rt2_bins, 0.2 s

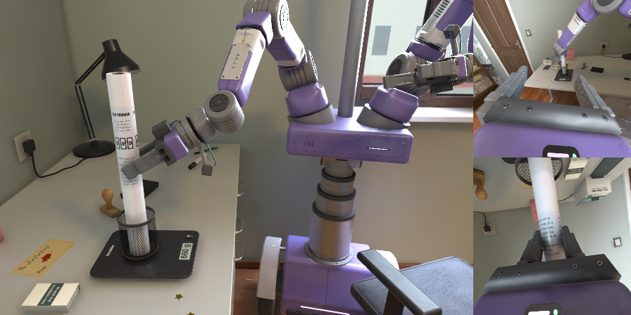R 611 -479 233, 34 -81 -47, 93 38 1, 40. L 366 75 398, 51 -86 -7, -82 -45 -36, 94. Camera 1194 -133 518, -90 -19 -38, -21 98 0

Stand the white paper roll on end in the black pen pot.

0 128 128 128 127 129 128 76 128 128 128 128 128 128 0
